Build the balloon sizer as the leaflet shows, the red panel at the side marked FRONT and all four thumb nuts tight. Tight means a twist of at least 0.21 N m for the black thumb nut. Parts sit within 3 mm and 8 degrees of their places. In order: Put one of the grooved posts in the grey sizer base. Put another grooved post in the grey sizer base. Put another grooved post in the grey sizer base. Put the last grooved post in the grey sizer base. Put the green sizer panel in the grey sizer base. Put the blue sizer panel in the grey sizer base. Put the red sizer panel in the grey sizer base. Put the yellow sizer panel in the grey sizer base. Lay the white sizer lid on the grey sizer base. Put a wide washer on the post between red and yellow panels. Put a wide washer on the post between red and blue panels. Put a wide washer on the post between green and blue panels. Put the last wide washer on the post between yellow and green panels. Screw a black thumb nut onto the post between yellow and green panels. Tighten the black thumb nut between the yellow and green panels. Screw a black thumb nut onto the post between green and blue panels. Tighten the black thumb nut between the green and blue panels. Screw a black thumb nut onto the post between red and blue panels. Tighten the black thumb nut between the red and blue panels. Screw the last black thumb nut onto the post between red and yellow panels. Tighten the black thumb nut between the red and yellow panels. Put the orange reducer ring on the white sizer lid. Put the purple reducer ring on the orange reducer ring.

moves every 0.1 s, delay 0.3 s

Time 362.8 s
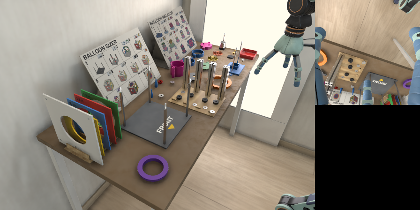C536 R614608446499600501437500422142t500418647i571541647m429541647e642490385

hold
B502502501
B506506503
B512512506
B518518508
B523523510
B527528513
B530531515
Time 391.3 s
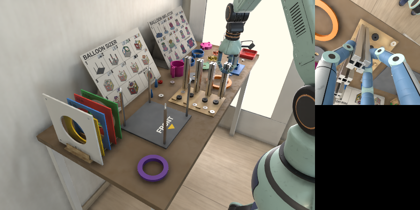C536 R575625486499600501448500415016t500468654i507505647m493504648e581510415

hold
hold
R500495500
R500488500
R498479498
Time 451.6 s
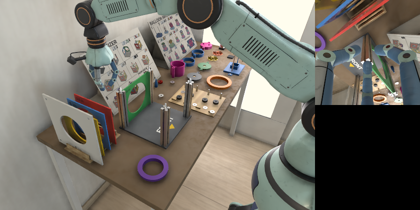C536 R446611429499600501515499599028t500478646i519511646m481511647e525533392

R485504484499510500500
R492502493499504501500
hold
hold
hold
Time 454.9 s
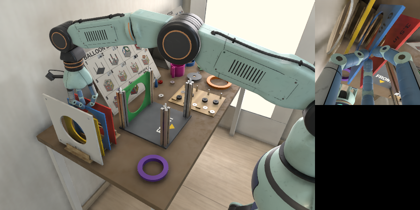C536 R431623416499600500552501585011t500494646i514509647m486509647e514552387

R509461498
R514458496501500499500
R518456493
R520455490501500499500
R522455488501500499500
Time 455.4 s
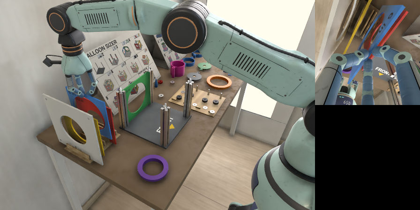C536 R435605415499600501552500585011t500493646i514509647m486509647e518541385

R523456488501500499500
R526460492501500498500
R530464497501501498500
R535471505501501499500
R540479512501500499500
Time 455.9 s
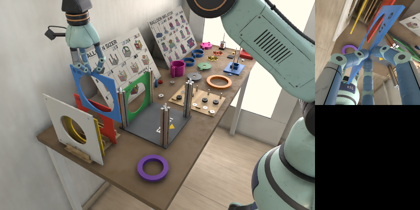C536 R446583409500600503552498585010t500493646i514509647m486509647e527523381

R543487518501500498500
R544493521501500498500
R542497522501500499500
R538499520501500499500
R528500515
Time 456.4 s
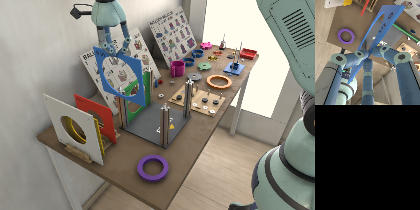C536 R470571416502600505553495585010t500493646i514509647m486509647e548504378

R517500509
R507500504
hold
R500500500
hold
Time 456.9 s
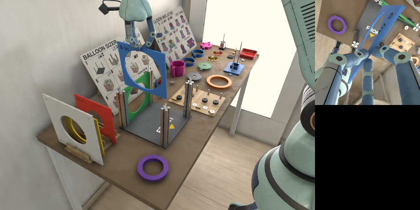C536 R483571423502600506553494585010t500493646i514509647m486509647e557498378

hold
hold
R499500500499500501500
R498501501498500501500
R498501501497500502500
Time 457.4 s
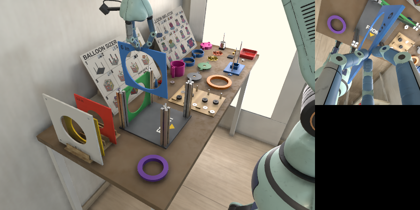C536 R484571423503600506553494585010t500493646i514509647m486509647e557498378

R498502501496500502500
R499503501496500502500
R499506501497500502500
R499508501498500501500
R499509501
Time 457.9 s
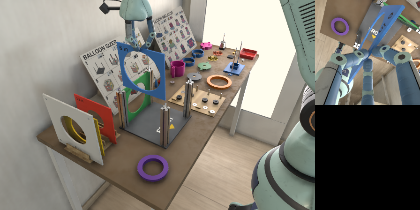C536 R482572424499600500553500585010t500493646i514509647m486509647e557499379

R500508500
R500506500500500501500
R500503500
hold
R500501500
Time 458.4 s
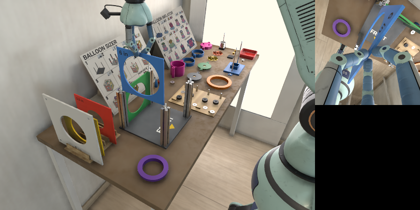C536 R482576424498600498552502585010t500493646i514509647m486509647e556500380

hold
R500500500
hold
hold
R499500499
hold
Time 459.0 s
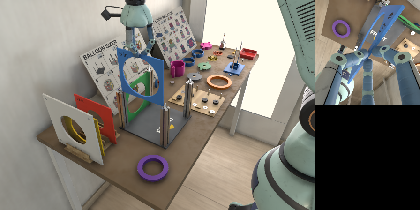C536 R482577424498600498552503585010t500493646i514509647m486509647e556500380

R499500499499500499500
hold
hold
R500500500
hold
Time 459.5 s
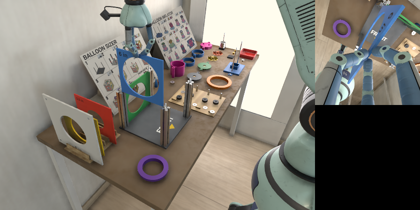C536 R482577423499600498553503585010t500493646i514509647m486509647e555500380

hold
R501502500501500501500
R501504500
R501505500
R500505500500499500500
R500503500
